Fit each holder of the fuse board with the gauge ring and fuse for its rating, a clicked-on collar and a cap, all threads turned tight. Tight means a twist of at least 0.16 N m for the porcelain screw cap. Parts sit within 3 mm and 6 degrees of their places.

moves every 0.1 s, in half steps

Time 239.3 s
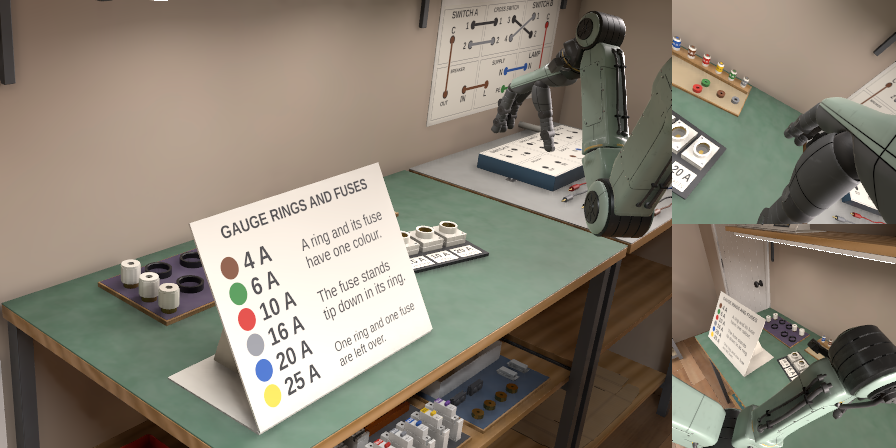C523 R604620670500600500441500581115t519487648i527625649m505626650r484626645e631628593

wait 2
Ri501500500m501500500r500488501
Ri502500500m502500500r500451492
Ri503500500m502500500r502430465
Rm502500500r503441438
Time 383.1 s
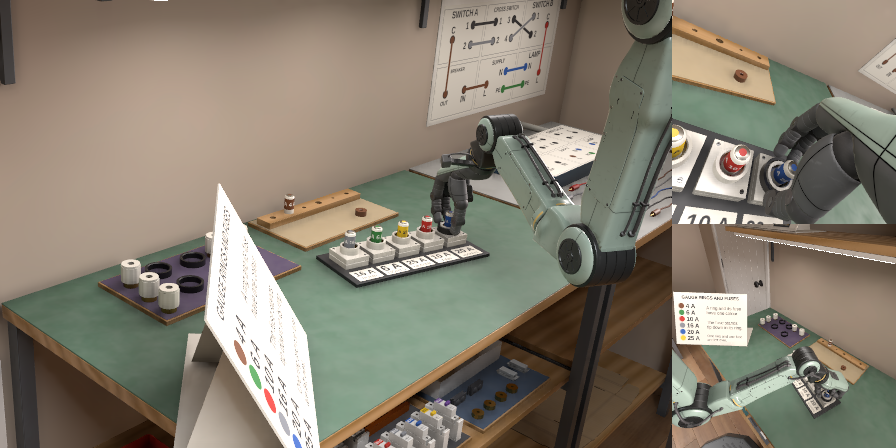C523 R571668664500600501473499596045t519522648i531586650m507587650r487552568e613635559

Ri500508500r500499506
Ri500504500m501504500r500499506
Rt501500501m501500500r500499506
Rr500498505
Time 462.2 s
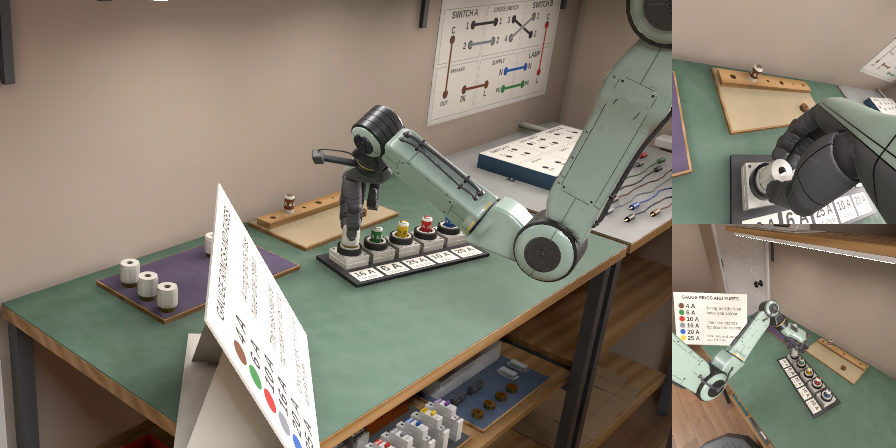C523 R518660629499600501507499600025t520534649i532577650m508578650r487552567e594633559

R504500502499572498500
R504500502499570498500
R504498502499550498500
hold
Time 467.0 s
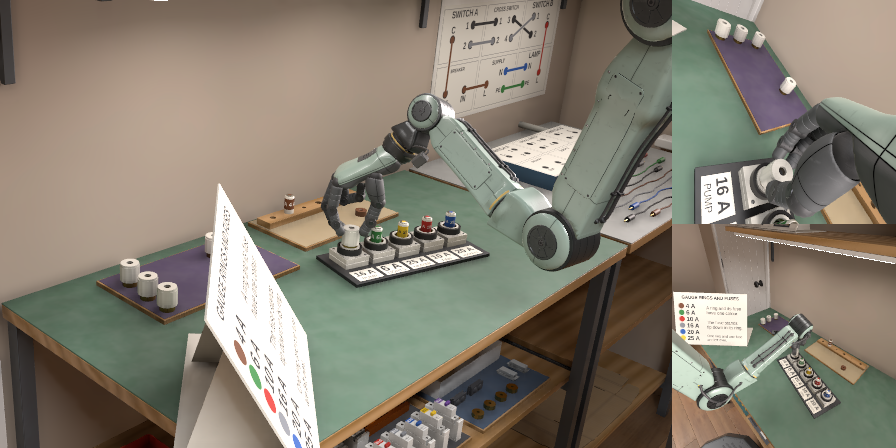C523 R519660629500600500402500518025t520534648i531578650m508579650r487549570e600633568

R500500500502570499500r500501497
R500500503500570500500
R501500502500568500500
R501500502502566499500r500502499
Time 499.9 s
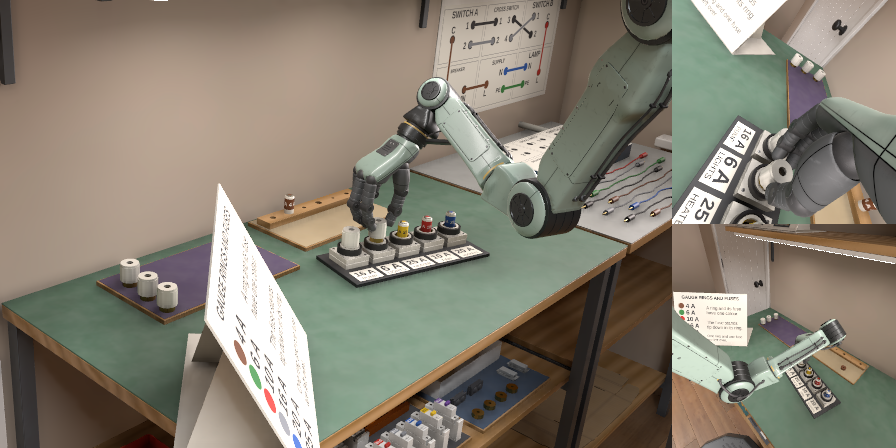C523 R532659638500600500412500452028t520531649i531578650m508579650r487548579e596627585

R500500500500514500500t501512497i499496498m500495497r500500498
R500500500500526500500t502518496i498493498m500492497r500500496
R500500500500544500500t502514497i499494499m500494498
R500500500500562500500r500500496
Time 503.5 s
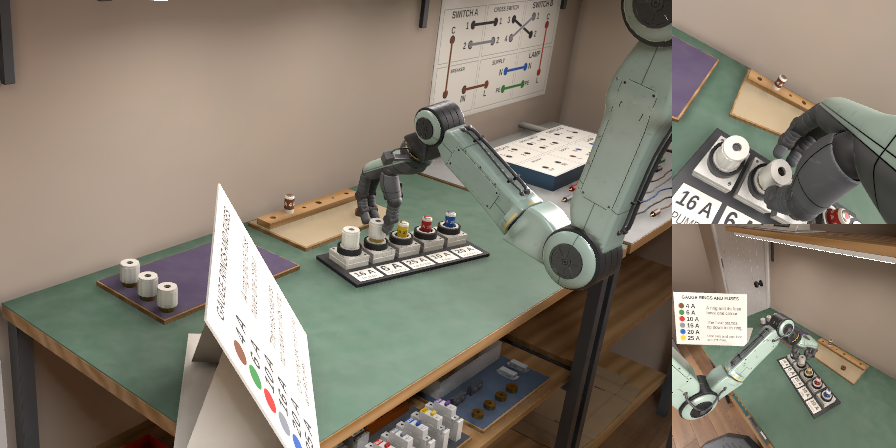C523 R532659638501600500443500582036t520528649i531583650m508583650r487550572e607635558

R500500500501434502500r500499506
R500500500500434503500r500498505
R500500500498434501500r500499503
R500500500498432501500
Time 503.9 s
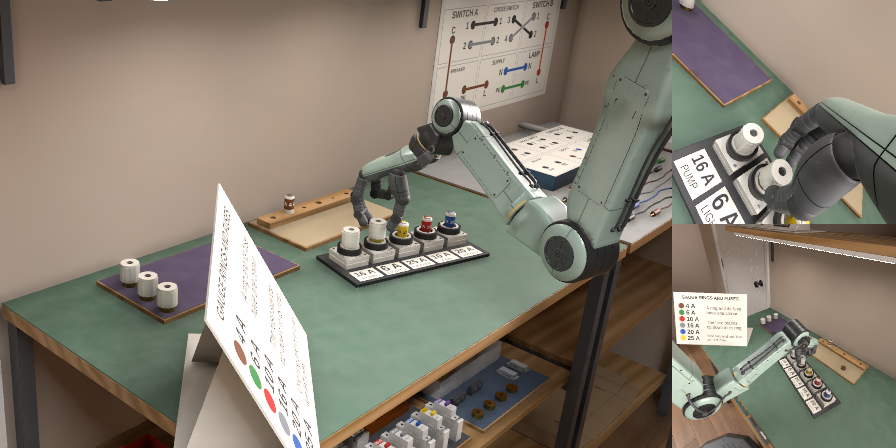C523 R532659638500600500410500543036t519528648i531583650m508583650r487548579e606634563

R500500500498428501500r500500501
R500500500500428500500
R500500500500428500500
R500500500499428498500
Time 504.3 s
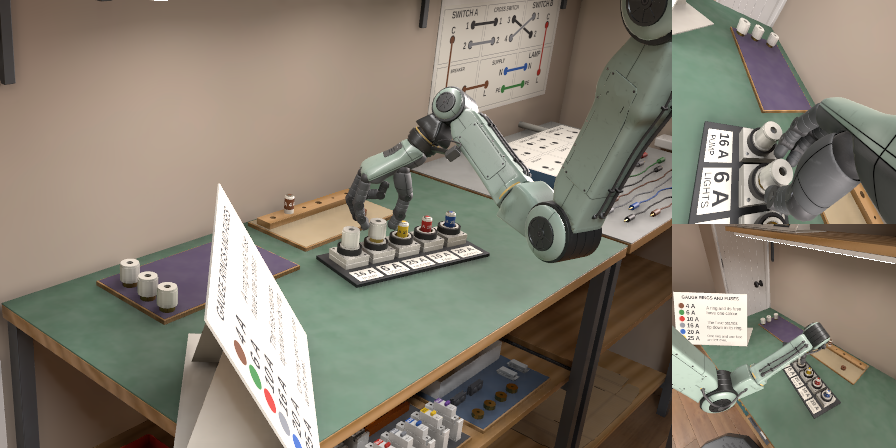C523 R532660638499600501401499489036t519528648i531583650m508583650r487548580e602631575

R500498500499428498500
R500498500497442500500
R500500500497472500500
R500500500
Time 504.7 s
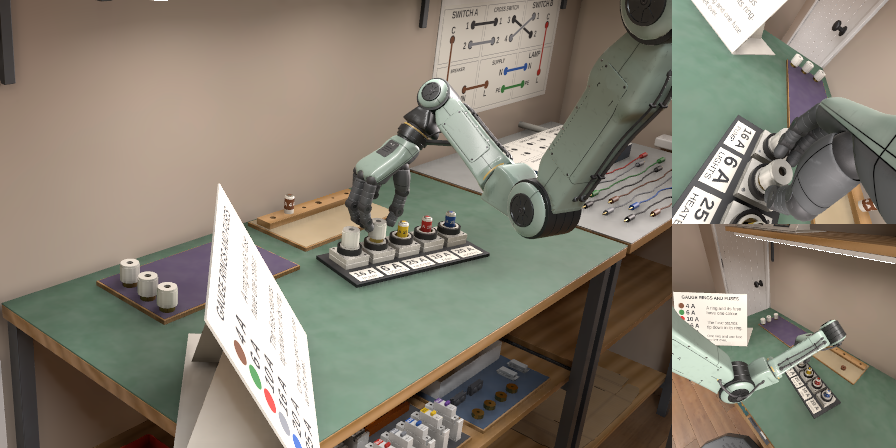C523 R532660638499600500413499451036t519528648i531583650m508583650r487548580e596627585

hold
hold
Rt500503500i500498500m500497500
Rt500504500i500496500m500495500
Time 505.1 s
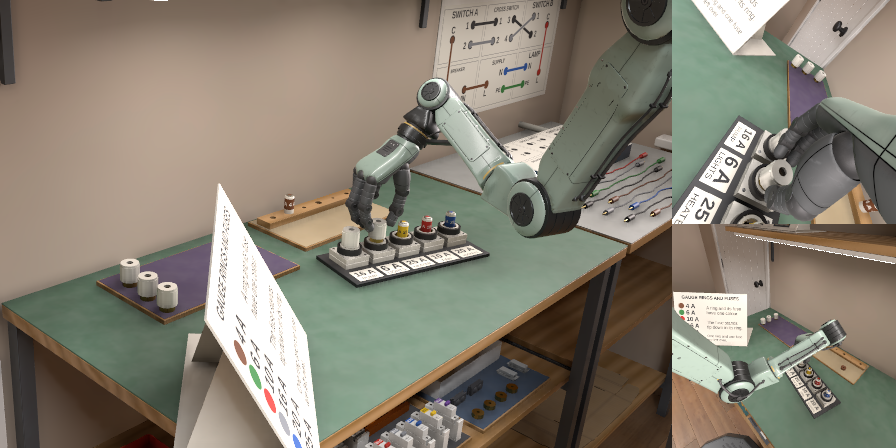C523 R532659638499600500413499451035t519529648i530583650m508583650r487548580e596627585

Rt500504500i500496500
Rt500504500i500496500m501495500
R499500498500504500500t500499500i500496500m501498500
R500500500500506500500t500501500i500499500m500499500
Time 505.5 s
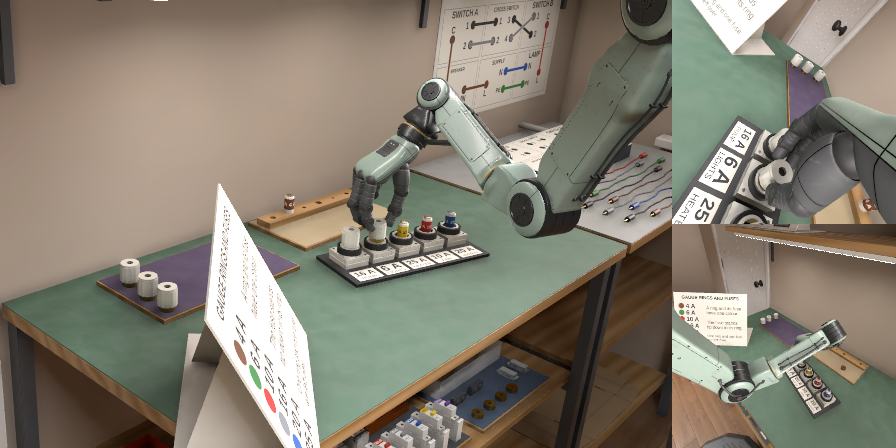C523 R532659638500600500412499452029t519531649i531579650m508578650r487548580e596627585

R500500500500514500500t501508498i500498499m499497498r500500499
R500500500500526500500t502516496i499495498m499494497r500500496
R500500500500544500500t502517496i499494498m500493497
R500500500500562500500i499494498r500500496
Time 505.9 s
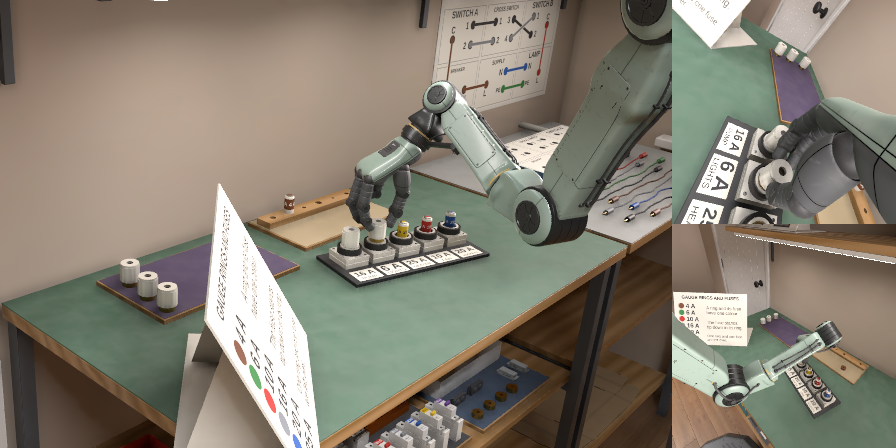C523 R532660638500600499404500472026t519533648i531578649m508578649r487548576e599629580

R500500500502570499500t502516496i499493498m500492497r500500497
R499500498502570499500t502518495i499492498r500500497
R499500498501570502500r500500497
R500500500501570502500r500501497
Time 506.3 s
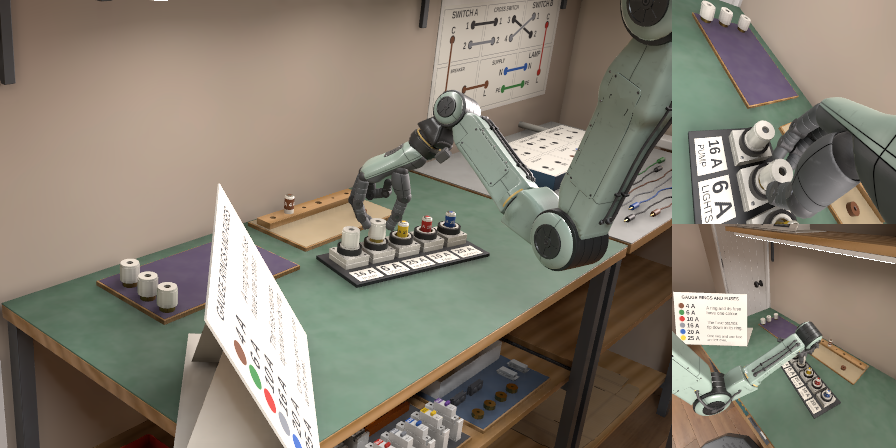C523 R532660638500600499403500525026t520533648i531578649m508578649r487548573e605634567

R500500500502568499500r500501497
R500500500502566499500
R500500500503566500500r500501497
R500498500500566500500
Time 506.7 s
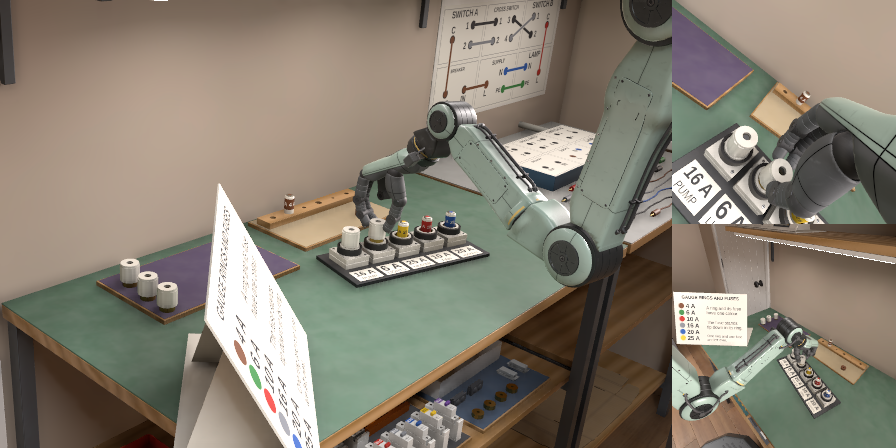C523 R532660638500600500424500565026t520533648i531578649m508578649r487549570e608635558

R500498500500566500500
R498500501500568500500r499502499
R498498501502568499500
R500498500502568499500
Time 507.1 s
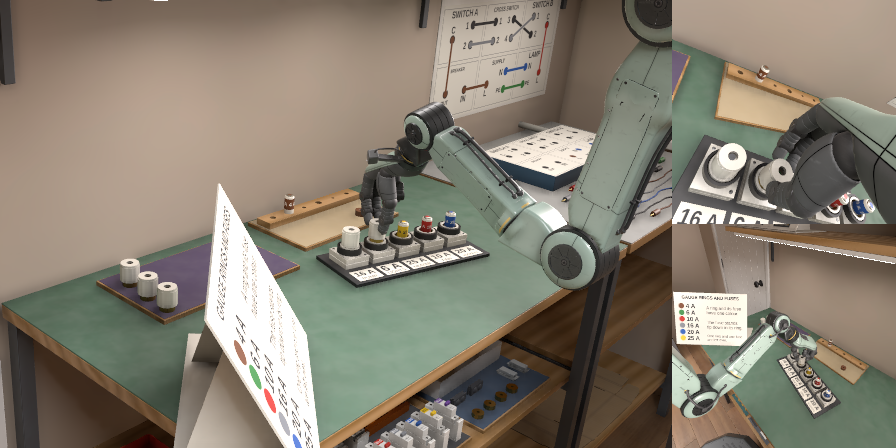C523 R532660638500600500467500594025t520533648i531578649m508578649r486551567e605635557

R500500500500570500500
R500498503499570498500
R501498502499570498500
R501500502500570500500
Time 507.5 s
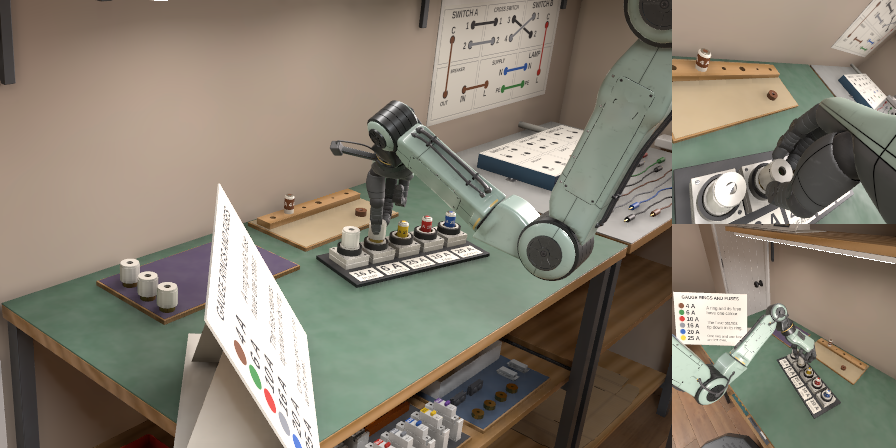C523 R532660638500600500520500598026t520533648i531578649m508577649r486552567e595633562

R501498502499548498500
R501498502499520498500
hold
hold
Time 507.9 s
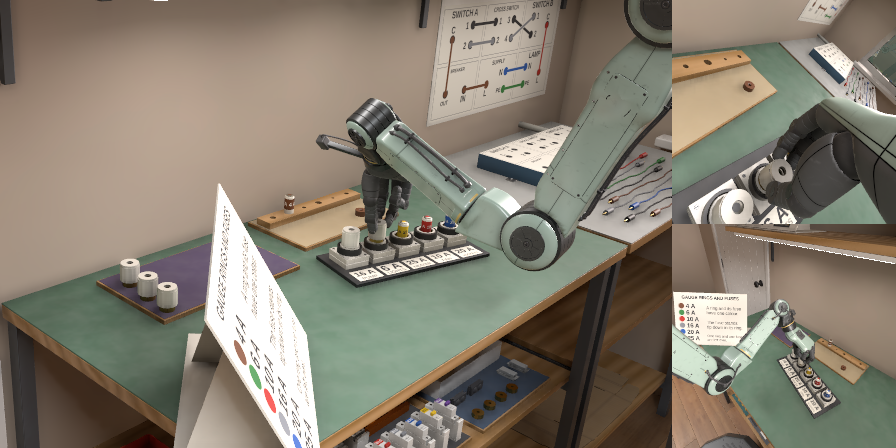C523 R532660637500600501547499588025t520533648i531578649m508577649r486552567e590631564

Rt501512497i499495498m500495498
R501498502499496498500t500503500i500499500m500499500
R501498502500492500500t500499500i500501500m500501500
R501498502498484501500
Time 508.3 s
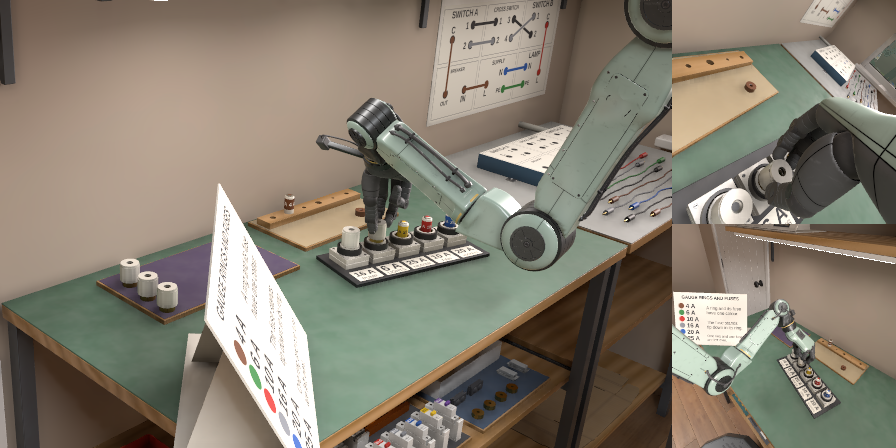C523 R532660638500600501545499589028t520531649i531579650m508578650r486552567e590631564

R500500500498460501500t500500499i500501500m500501500
R500502500500438500500t500500499i500502500m500501500
R502500499500430500500t500498500i500503500m500503500
R502500499500428500500m500503500
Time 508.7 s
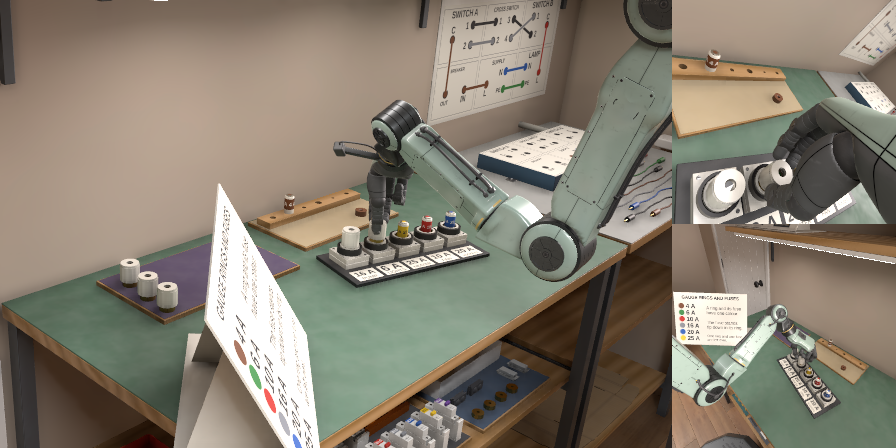C523 R532660638500600500506500600031t520530648i531581650m508580650r486552567e599634560

R500500500501428502500
R500500500501430502500i500501500m500502500r500498504
R502500499500432500500i500501500r500499506
R502502499498432501500r501499506
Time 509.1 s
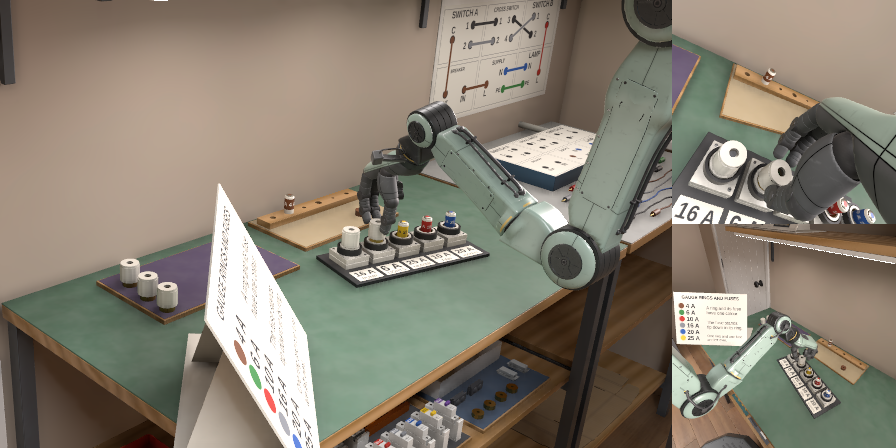C523 R532660638501600500460500592035t520528648i531582649m508582650r486551569e606635557

R500502500500434503500i500501500m500501500r501499507
R500500500500434503500
R500500500500434500500r500498505
R500500500500432500500
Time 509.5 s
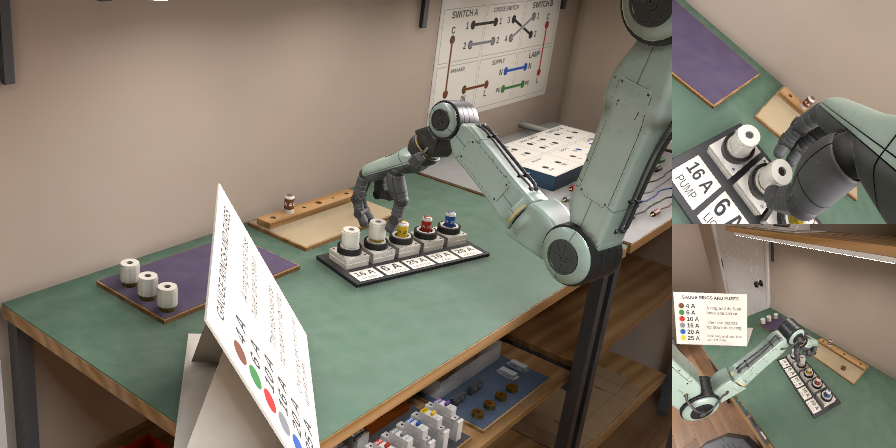C523 R532660638500600501416500555036t520528648i531583650m508584650r487549578e607635561

R500500500498432501500
R500500500498430501500
R500500500497428500500
R500500500499428498500
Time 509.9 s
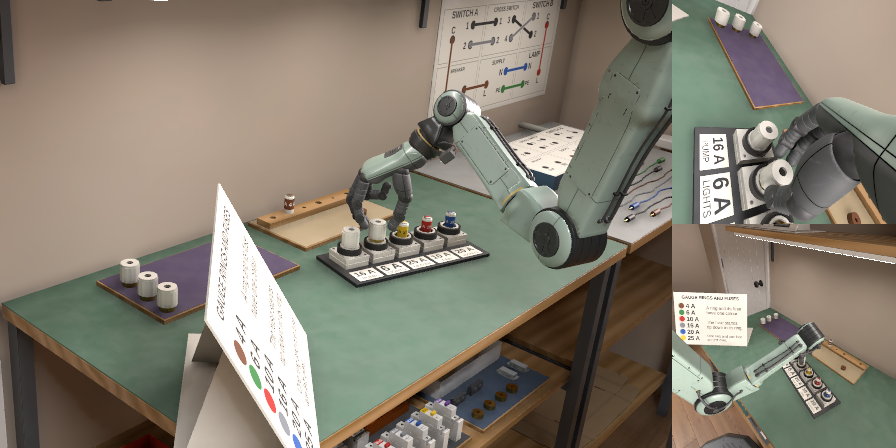C523 R532660637500600500400500503036t520528648i531583650m508584650r487548579e603632572

R500500500500428500500
R500500500497428500500
R500498500497442500500
R500498500499472498500
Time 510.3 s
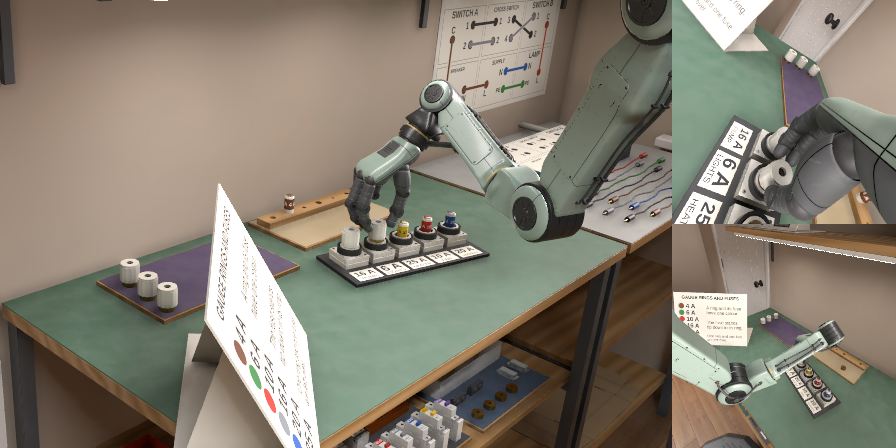C523 R532660638499600500411499453036t520528648i531583650m508584650r487548579e597627584

R500500500
R500500500500500500500
hold
R500500500
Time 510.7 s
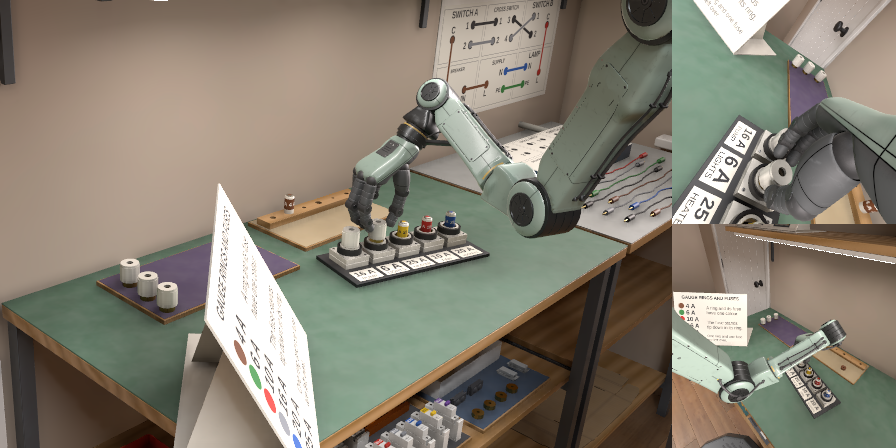C523 R532660638499600500413500451036t520528648i531583650m508584650r487548579e596627585

Rt500502500i500498500m500497500
Rt500504500i500496500m500496500
Rm500496500
R502500499500502500500t499504500i500496500m500496500
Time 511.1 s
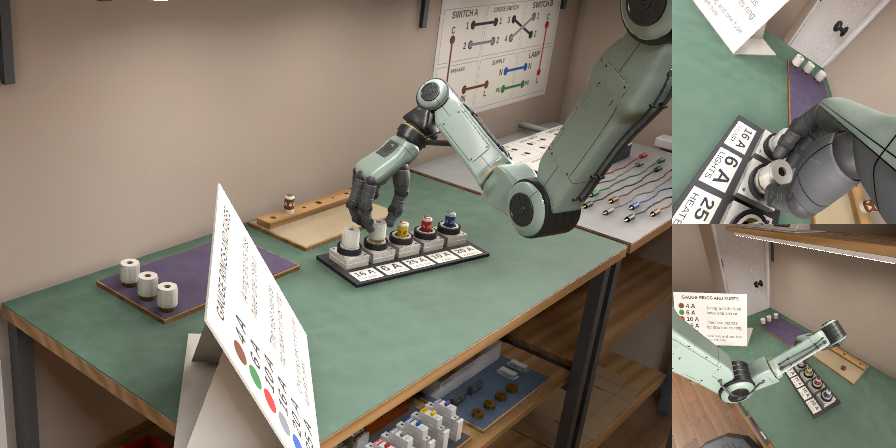C523 R532660638499600500413500451030t520531649i531580650m508580650r487548579e596627585

Rt500499500i500496500m500496500
R500500500500504500500t500498500m500501500
R500500500500510500500t501506499i499499500m500498499
R500500500500518500500t501514497i499496499m500494498r500500497
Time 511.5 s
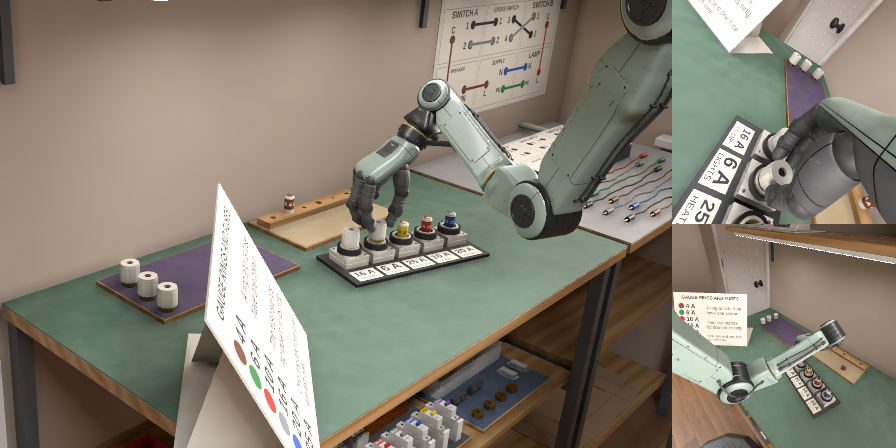C523 R532660637499600500411499455029t519530649i531578650m508579650r487548579e597627584

R500500500500532500500t501515497i499495499r500500496
R500500500500552500500t501513497i499495498
R500500500500566500500t501513497i499494498m499493498r500500497
R500500500500570500500t501515496i499493498m499492497r500500497
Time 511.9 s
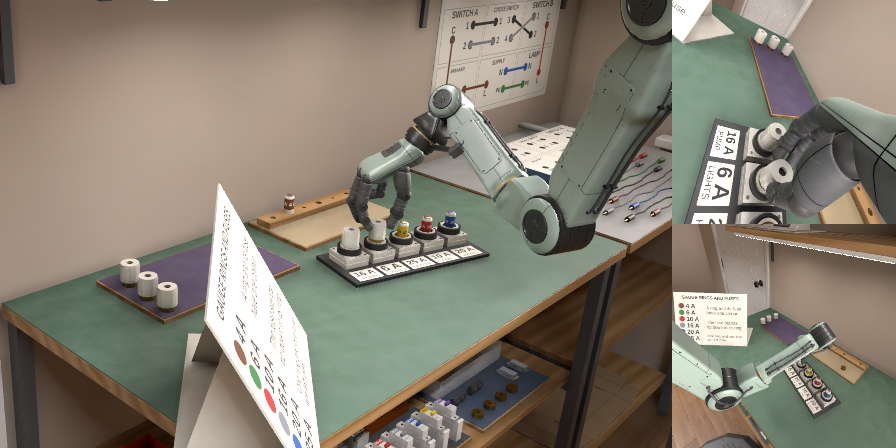C523 R532660638500600499401500490026t519533648i531578649m508578650r487548575e601631575

R500500500502570499500t502517496i499492498m499491497r500500497
R500500500502570499500t502518495m500490496r500501497
R500500500501570502500i499491498r500501497
R500500500501568502500r500501497
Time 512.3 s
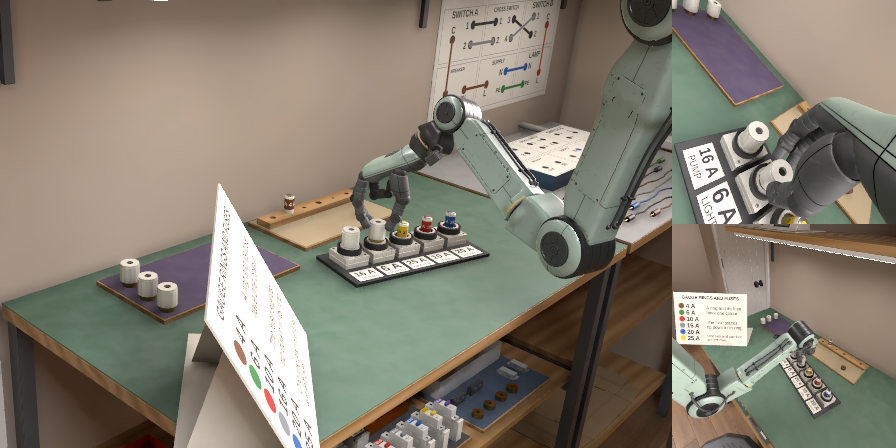C523 R532660637500600500410500543026t519533648i531577650m508578650r487549571e606634563

R500500500502566499500r500501497
R500500500502566499500
R501500502500566500500
R501500502500566500500r500502499
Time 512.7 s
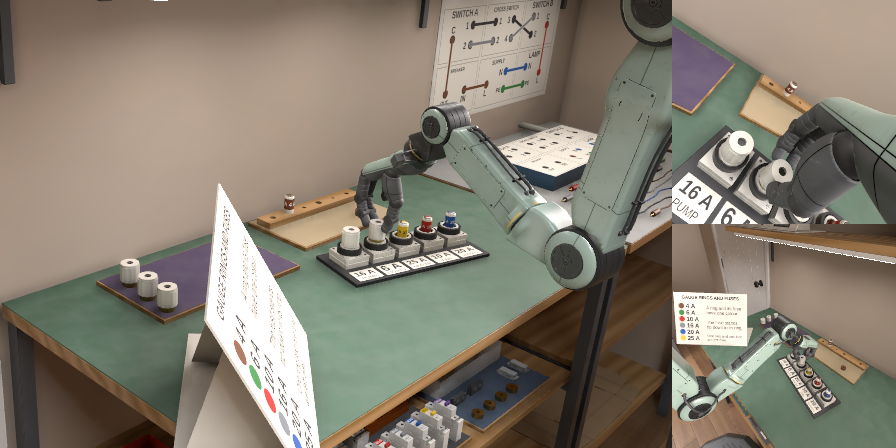C523 R532660638500600500442500582026t520533648i531577650m508578649r487550568e608635557

R501500502500568500500
R501500502500568500500
R501500502500570497500
R501500502500570497500
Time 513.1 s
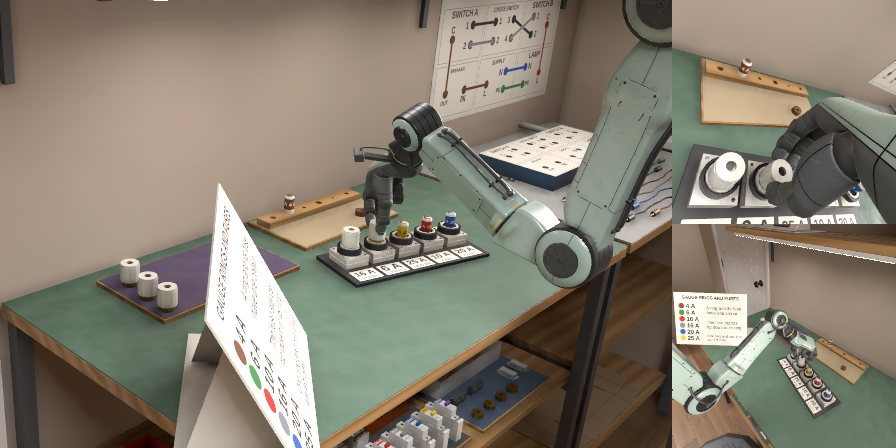C523 R532660638500600500492500600026t520533648i532577650m508578649r487552567e602635559

R501500502500570500500
R501500502500570500500
R501500502499562498500
R501498502499536498500
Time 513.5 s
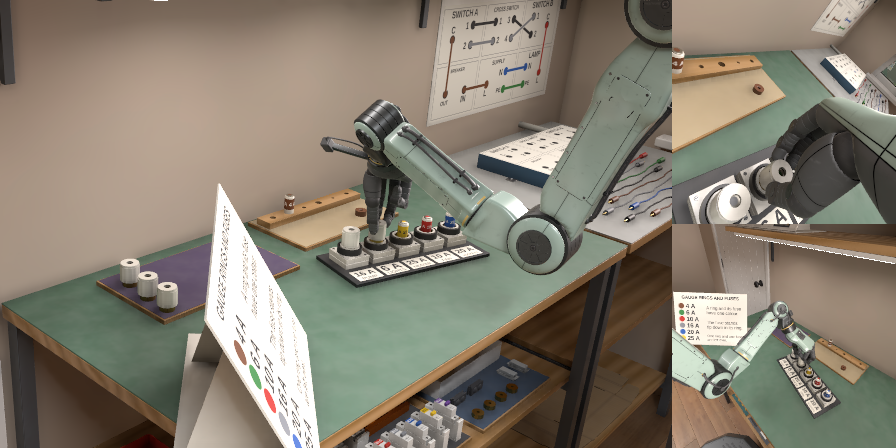C523 R532660638500600501542500591026t520532648i531577650m508578649r487552567e591632564

R503498500499512498500
hold
hold
R502500499500498500500t501513497i499495498m500494498
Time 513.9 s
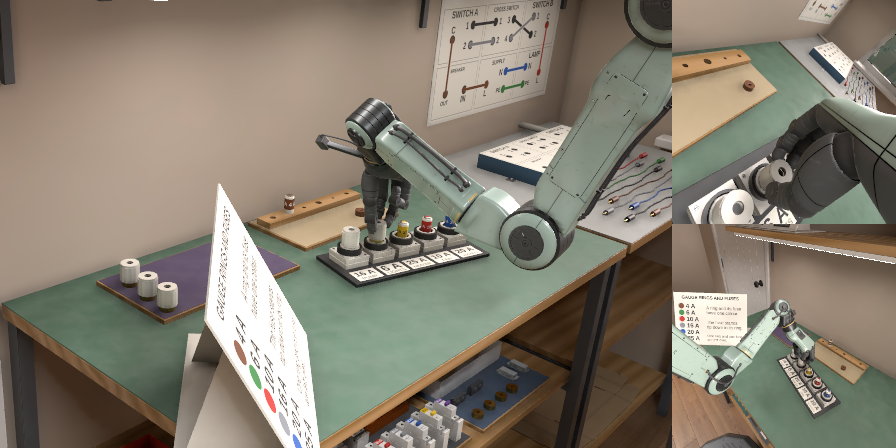C523 R532660638500600500547500588026t520532648i531577650m508577649r487552567e590631565

R500500500500496500500t500504499i500498499m500498499
R503498500500492500500t500499500i500501500m500501500
R503500500500484500500
R500500500498462501500t499500500i500501500m500501500
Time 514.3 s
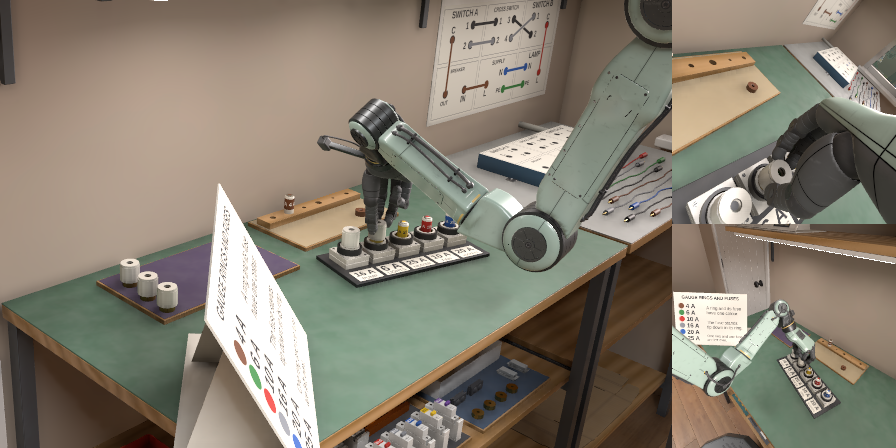C523 R532660638500600501542499591029t520530649i532578650m508579649r487552567e591631564

R500500500498440501500t499500500i500501500m500501500
R502500499500432500500t499497500i500503500m500503500
R502500499501430502500m500503500
R500500500501430502500t500498500m500503500r500500501
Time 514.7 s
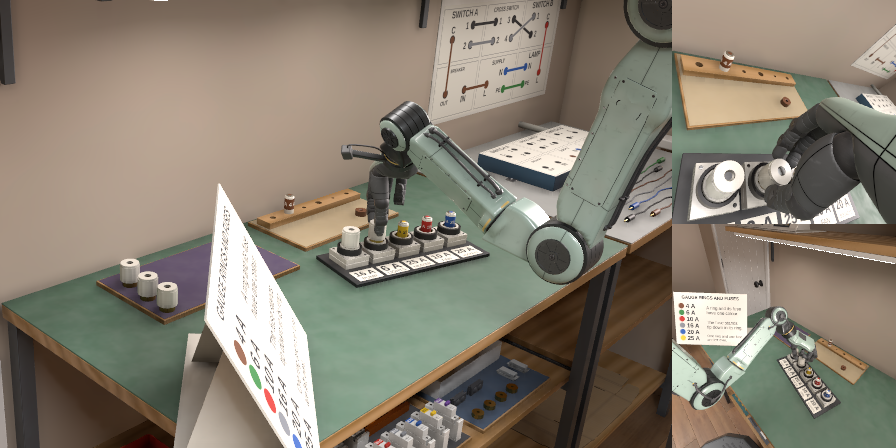C523 R532660638501600500494500600034t519528649i532581650m508581650r487552567e601634559

R498498501501430502500t500501500i499503500m500502500r500498505
R498498501501432502500t500501500r500499506
R500500500500434503500m500501500r500499506
R502500499498434501500r500499506
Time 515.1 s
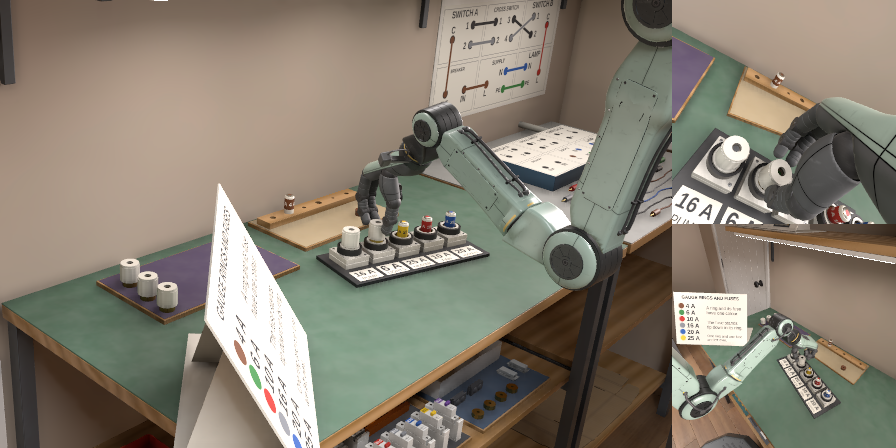C523 R532660638501600500451500587036t519529649i531583650m508583650r487551573e607635557

R500498500500434500500r500498505
R498500501501434502500r500498504
R500500500500432503500
R500500500498432501500
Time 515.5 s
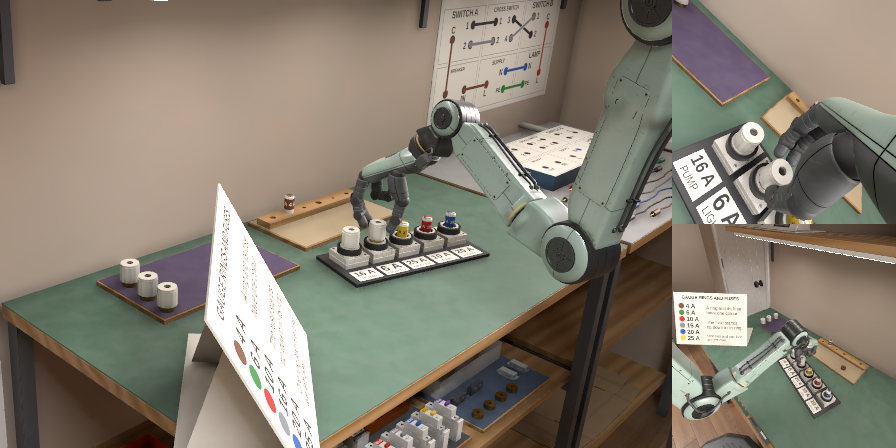C523 R532660638500600501411500545036t519529649i531584650m508584650r487548579e607635562

R500498500498432501500r500500501
R500500500498432501500
R500500500499432498500
R498500501499432498500
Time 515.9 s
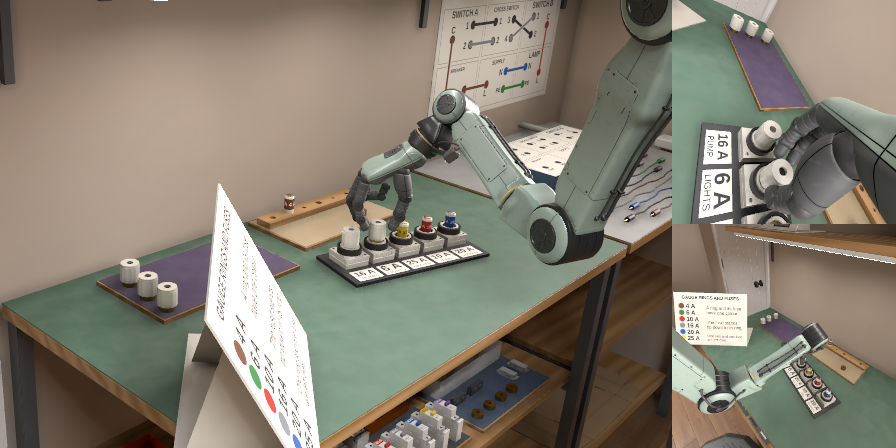C523 R532660638500600501400500494036t519529649i531584650m508584650r487548580e602632574

R498498501497434500500
R500498500497456500500
R500500500500482500500
hold
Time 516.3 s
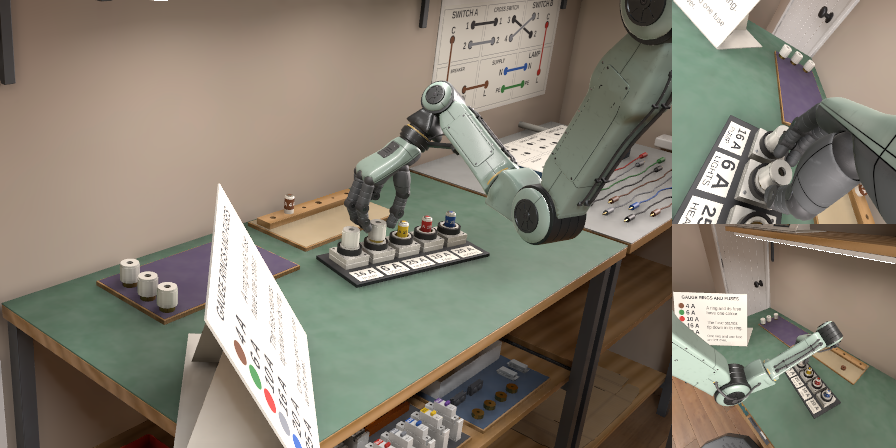C523 R532660638499600500408499461036t519529649i531584650m508584650r487548580e598628582

hold
Rt500501500m500499500
R500500500499502498500t500505500i500496500m500496500
Rm500495500
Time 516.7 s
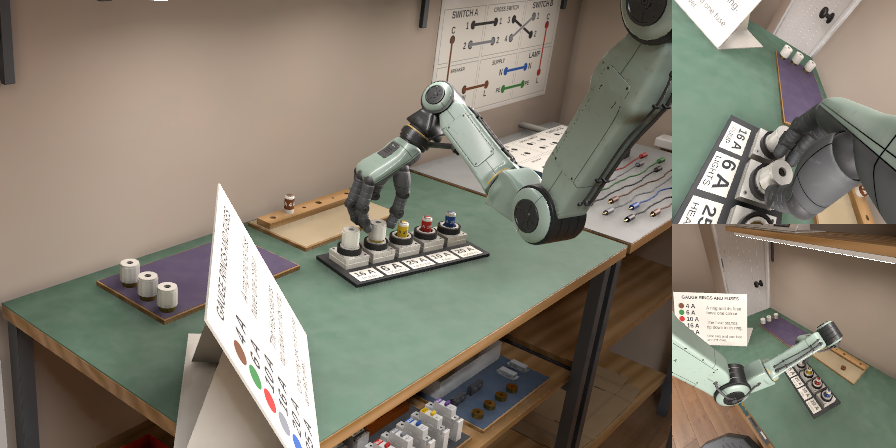C523 R532660638500600500408500462034t520530649i531583650m508582650r487548580e598628582

R500500500500502500500t500505500i500496500m500495500
R500500500500504500500t500499500i500496500m500495500
R500500500500506500500i500496500m499500500
R500500500500514500500i500495500m500501500
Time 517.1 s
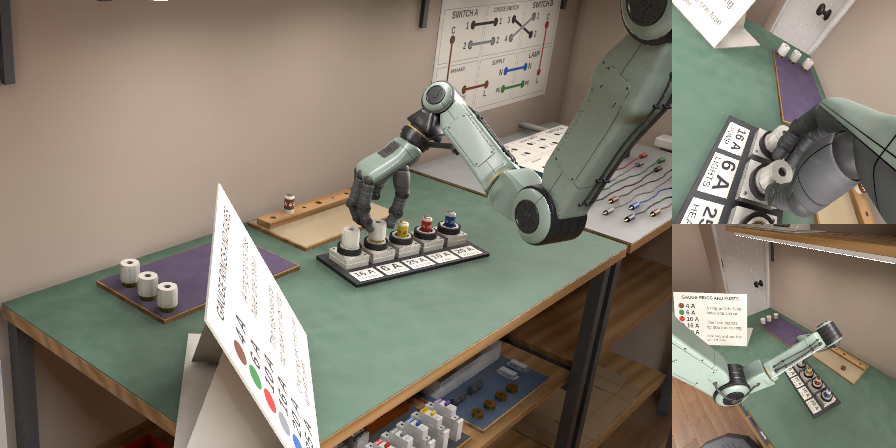C523 R532660638500600500406500465029t519530649i531578650m508579650r487548580e598628582

R500500500500526500500t500506499i500499500m500497499
R502500499500546500500t501512498i499497499m500494499r500500497
R502502499500566500500t501511498r500500496
R500500500503574500500t502511498i499495498m500495498
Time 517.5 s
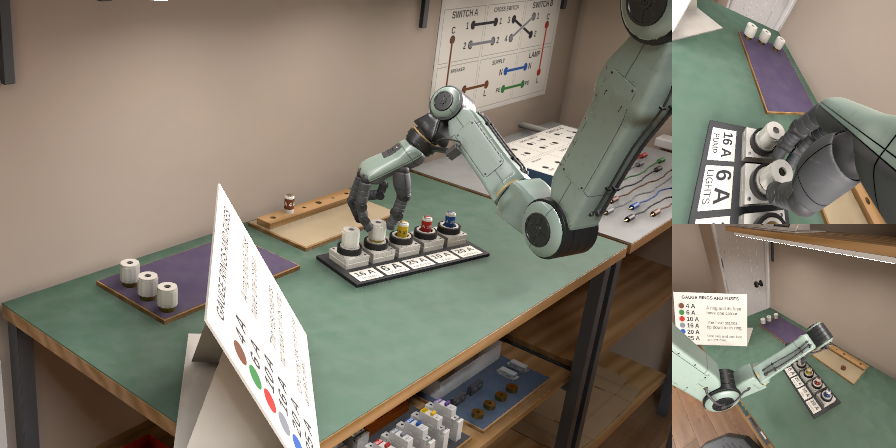C523 R532660638500600499400500498026t519533649i531577650m508578650r487548577e602632573

R500500500503574500500t502512497i499494498m500494497r500500496
R500500500500574500500t502514497i499493498m500493497
R500500500500572500500t502517496i499492498m499491497r500500497
R500500500503568500500t502518495i499491498r500501497
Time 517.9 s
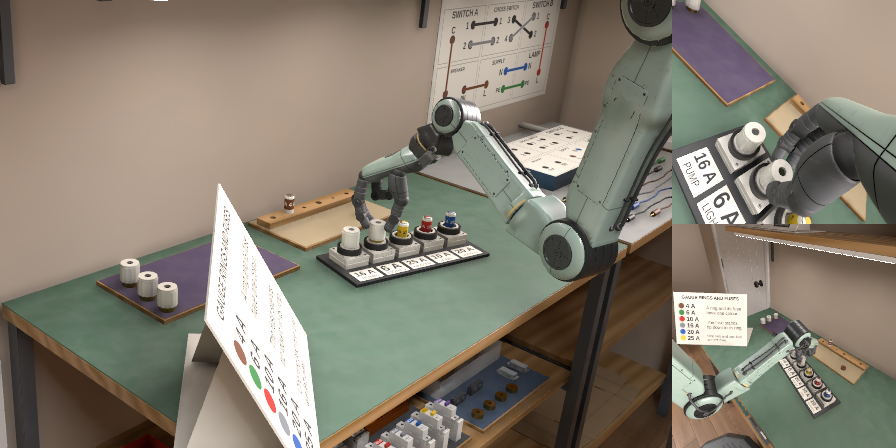C523 R532660638500600499415500552025t519533649i531577650m508578650r487548573e607635561

R500500500503566500500r500501497
R500500500500566500500r500501497
R501500502500566500500i498491497m500491496r500501497
R501500502502566499500
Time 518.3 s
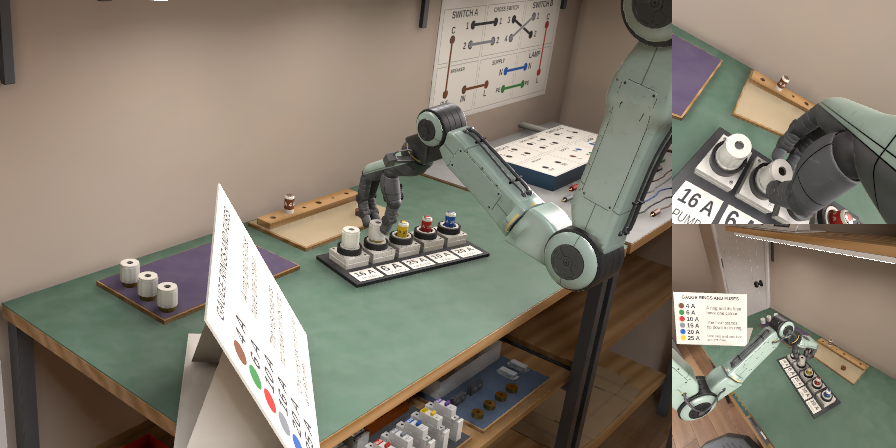C523 R532660637500600500446500584024t520534649i531577650m508577650r487549570e607635557

R500500500502566499500
R501500502500568500500t501518495r500502499
R501500502500572500500
R501500502499574498500
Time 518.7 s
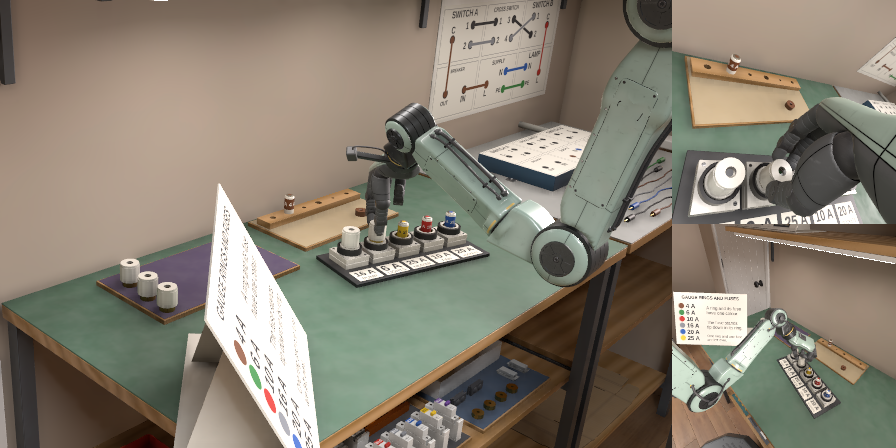C523 R532660638499600500502500600024t520534649i531577650m508577649r487552568e601634559

R501500502499574498500
R501498502499566498500
R501498502500540500500
hold
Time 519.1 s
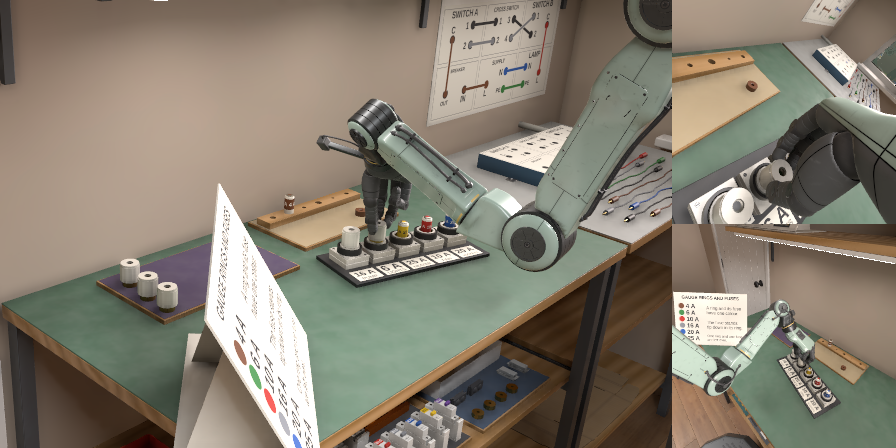C523 R532660638500600500547500589024t519533649i531577650m508577649r487552567e590631564

R503498500
hold
Rt500513497i499494499m500494498
Rt500504499i500498499m500498499
R503498500499496498500t500499500i500501500m500501500
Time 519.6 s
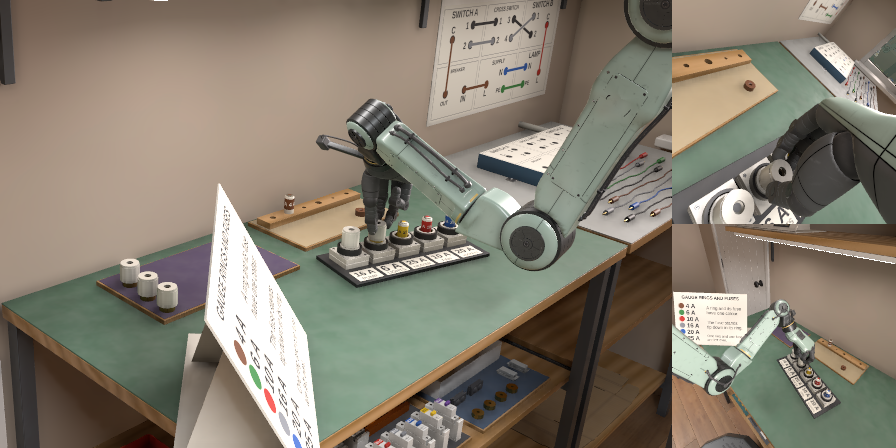C523 R532660638500600500547500588025t519533649i531577650m508577650r487552567e590631564

R503500500499490498500
R500500500500482500500i500501500m500501500
R500500500500460500500t499500500i500501500m500501500
R502500499500440500500t499497500i500503500m500504500
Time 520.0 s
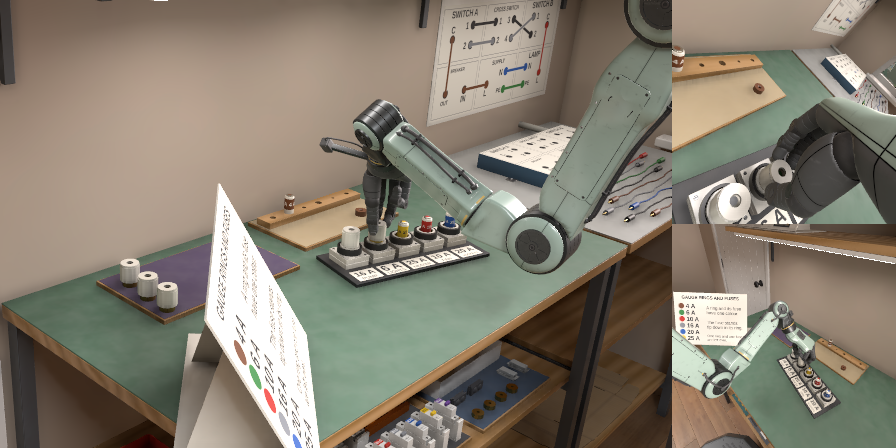C523 R532660638501600500532500595029t520531649i531579650m508579650r487552567e593632563

R502500499501432502500t499496500i500504500m500505500
R500500500501430502500
R500500500500430503500t500499500r500498504
R498498501500430503500t500501500r500499506
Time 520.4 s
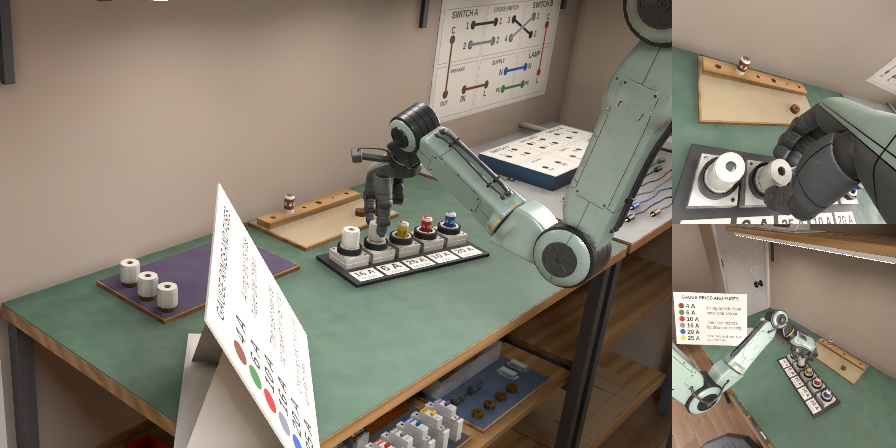C523 R532660638500600500480500598037t519527649i531583650m508584650r487551568e604635558

R500498500501432502500i500501500r500499506
R500500500500434500500r500499507
R500500500500434500500
R498500501500434503500r500498505
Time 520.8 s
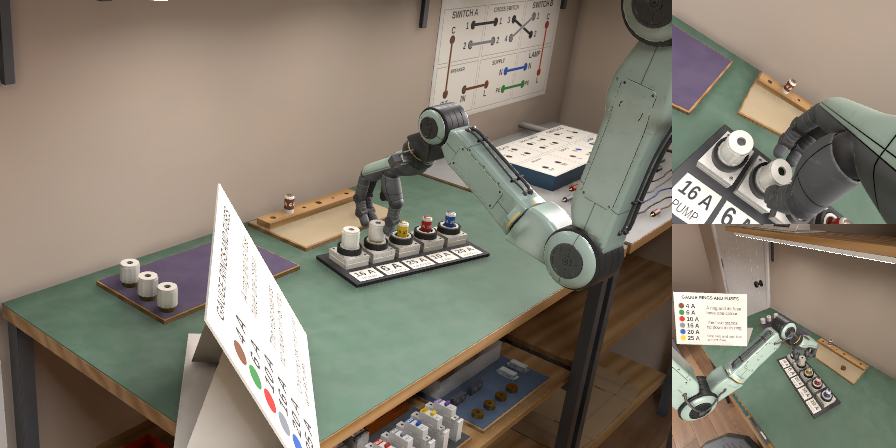C523 R532660638501600500434500575036t519528649i531583650m508584650r487549577e608635558

R500500500500434503500
R500498500498432501500
R500500500498432501500
R500500500500432500500
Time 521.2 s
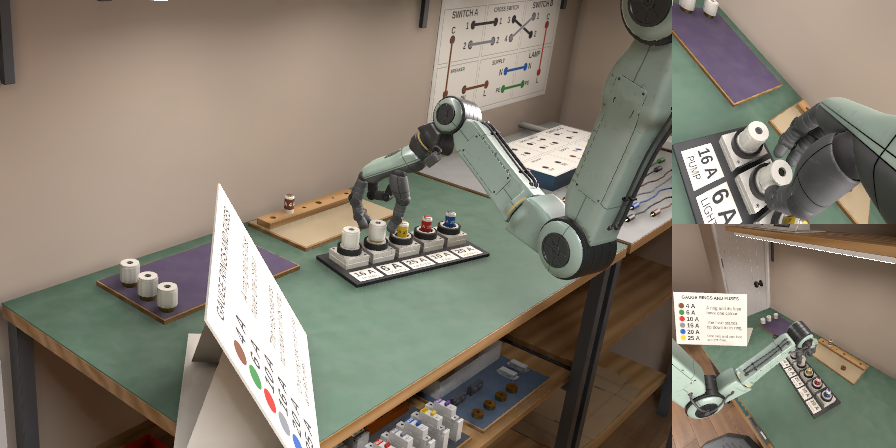C523 R532660638500600500408500538036t519528649i531583650m508584650r487548580e606634565

R500500500500432500500
R500498500497430500500
R500498500497432500500
R498500501500436500500
